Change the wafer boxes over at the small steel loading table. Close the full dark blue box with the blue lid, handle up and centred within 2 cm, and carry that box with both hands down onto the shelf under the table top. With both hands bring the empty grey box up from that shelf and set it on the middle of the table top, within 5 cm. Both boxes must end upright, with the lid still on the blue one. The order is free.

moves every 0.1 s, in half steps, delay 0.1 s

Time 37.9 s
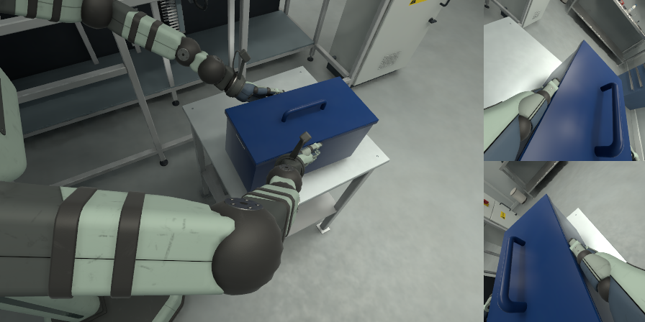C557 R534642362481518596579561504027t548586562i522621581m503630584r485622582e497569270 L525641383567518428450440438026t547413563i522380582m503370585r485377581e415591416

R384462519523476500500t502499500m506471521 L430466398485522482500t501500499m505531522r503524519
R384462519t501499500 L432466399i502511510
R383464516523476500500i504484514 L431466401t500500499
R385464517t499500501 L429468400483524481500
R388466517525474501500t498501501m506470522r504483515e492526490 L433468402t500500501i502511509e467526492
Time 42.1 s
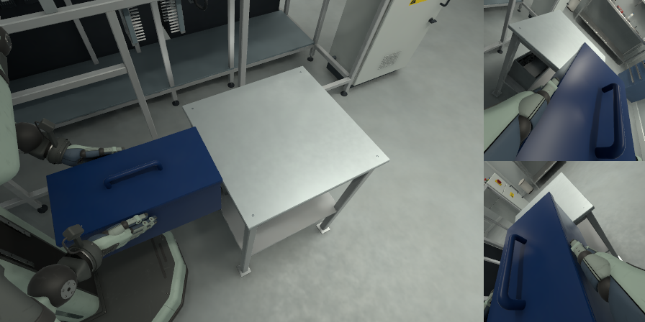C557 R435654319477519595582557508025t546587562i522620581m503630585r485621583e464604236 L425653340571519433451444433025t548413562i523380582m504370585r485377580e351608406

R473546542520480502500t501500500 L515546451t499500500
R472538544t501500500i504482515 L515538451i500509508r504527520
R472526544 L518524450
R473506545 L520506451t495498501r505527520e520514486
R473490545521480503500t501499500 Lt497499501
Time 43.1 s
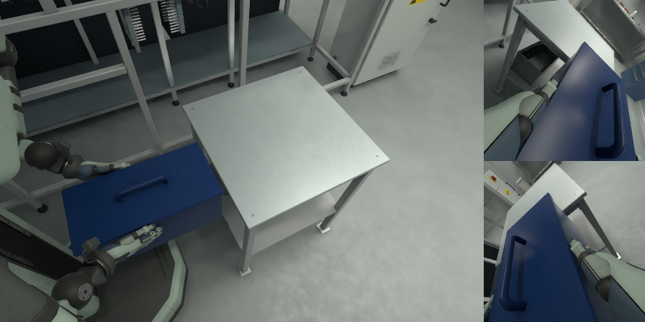C557 R435670319477519595582557508026t547587562i522621581m503630584r485621582e460610241 L424669340571519432451444433025t546412562i523380581m504371585r485377581e354612401

Lm507530521
Ri504481515 Lt500500501
Rr504488512 Lt502501500i500509508
R473482542 L518480450t501500500
R473488542e509514520 L518486450e521518501
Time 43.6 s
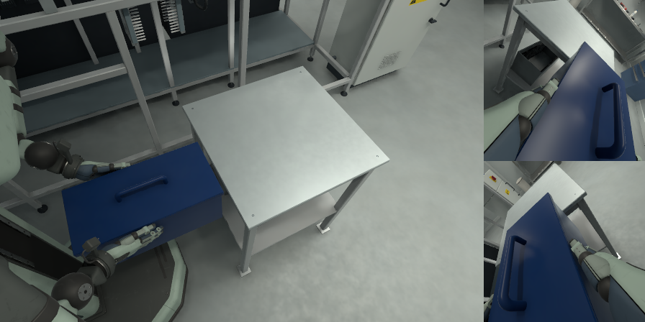C557 R435670319477519595582557508025t547587563i522621581m503630584r485622582e460610241 L424669340571519433451444433025t547413562i523380582m504371585r485378581e354612401

R472496544r504486512e512524519 L518496450i500509509e521528501
R473506545t499500500e513532522 L518504450t499500500i500508508e519536500
R474512543e512538523 L518510450m507529521e519542500
R474520543r504488511e512544523 L518518450e520548498
R472526544t499501500e509548524 L518526450e523552497
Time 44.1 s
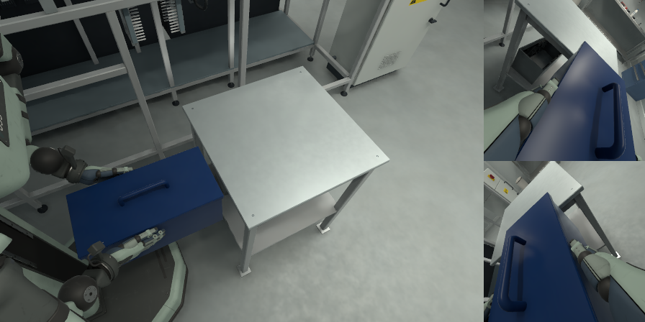C557 R435677319477519595582557508025t546587563i523620581m504630585r485621582e460616241 L424676340571519432451444433025t547413562i523380581m504370585r485377581e354618401

R472532544i503482515r503488511e507550527 L518530450t501500500e524554495
R472528544t501500500e508550526 L518526450e521552496
R473522542r503488511e512546523 L518520450t499500501i500508509e520550498
R474520543e512546523 L518518450t499500501e519550500
R473520545t501499500e512546523 L520518451e519550500
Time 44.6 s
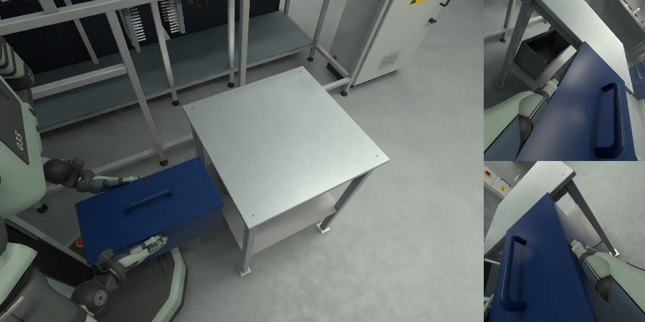C557 R435690319477519595582557508025t547587562i523621581m504630584r485622582e459628242 L424689340571519432451444433025t547413562i523379581m504370585r485377581e354630400

R473522545e510546522 L520520451r504527520e520550498
R472522544e509546524 L518522450t501500500i500508508e522550499
R473520542t499500500i503481515e512546523 L518520450m506529521e522550499
R472520544t500500501e512546523 L518518450t499500500e519550500
R473520545e512546523 L520518451e519550500
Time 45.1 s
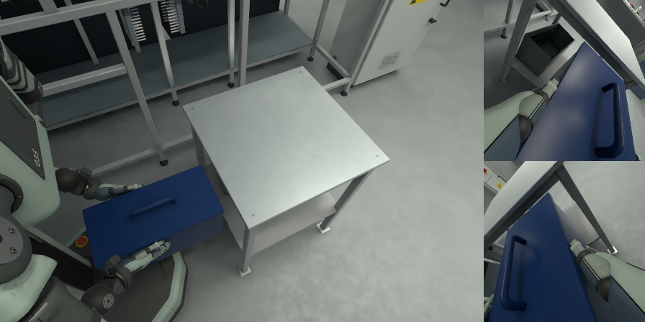C557 R435701319477519595582557508026t547587562i523621581m504630584r485622582e459639242 L424701340571518432451444433025t547413562i523379581m504370585r485377581e354642400

R473522545t499500500r503488510e511548525 L518520450i500507507e520550498
R473520545t499500500e512546523 L518518450e522548499
R472518544e510544522 L518516450e521548501
R472516544r503487511e513544522 L520516451t499500501i500508507e519548500
R472520544r503488511e512546523 L520518451e519550500
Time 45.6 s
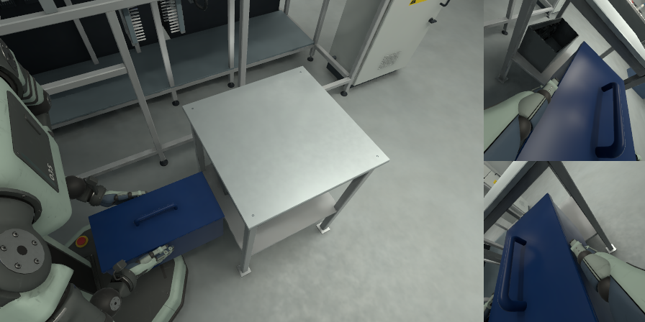C557 R435713319477519595582557508025t546587562i523620581m504630584r485621582e459650242 L424712340571519432451444433025t546413562i522379581m503370584r485377581e354653400

R474522543t501500500i503481515e511548525 L520520451i500509508e520550498
R472520544e512546523 L520518451t500500501m507528521e521550501
R472522544t499500500e510546522 L520520451e522550499
R472522544t500501500e510546522 L518520450e520550498
R473520545e512546523 L518518450t501500500e520550498
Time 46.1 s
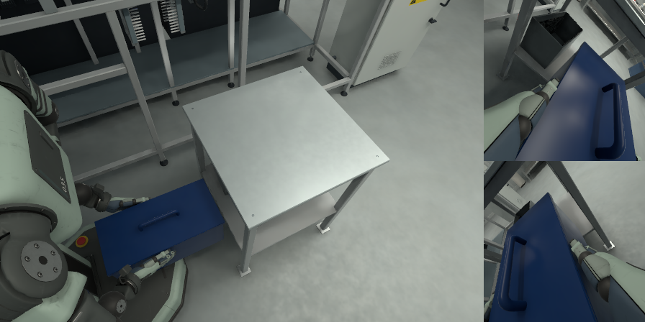C557 R435724319477519595582557508025t546587562i523620581m504630584r485621582e459662242 L424724340571519432451444433025t546413563i522380581m503370584r485377581e354664400

R473520545e512546523 L520518451i501508508e520550498
R472522544i503482516r503488512e512546523 L520520451t500501500e520550498
R473518542e512546523 L520518451t501501500e519548500
R473520542e512546523 L520518451t501500500i501509509e519548500
R473520545i503482515e512546523 L520518451t502501500i500510510m507529521e522550499
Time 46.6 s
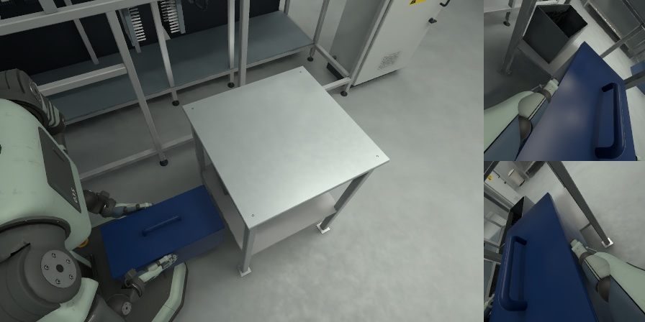C557 R435735319477519596582557508025t547588562i523621581m504630584r485622582e459673242 L424735340571519432451444433026t547413562i522380581m503370584r485377581e354676400

R473518545i503481516r503488511e513546522 L519516453e521550501
R473510545e514544520 L520508451t499500501i500509509e517548503
R474502543i503482515e514534520 L518500450e517538503
R474494543e513522522 L518492450t497499501e519526500
Lt499500500
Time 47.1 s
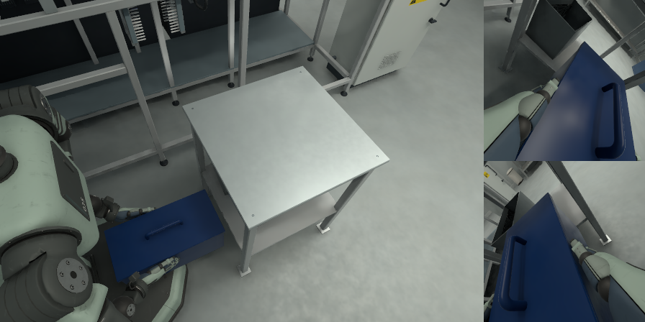C557 R435744319477519595582557508025t547588562i523621581m504630584r485622582e460683241 L424743340571519432451444433026t547413563i522379581m503370584r485377581e354686401

Li501509509m508529521
Ri503482514
Lr505527520
Ri503481515 Lt499500500
L521478452t500500501
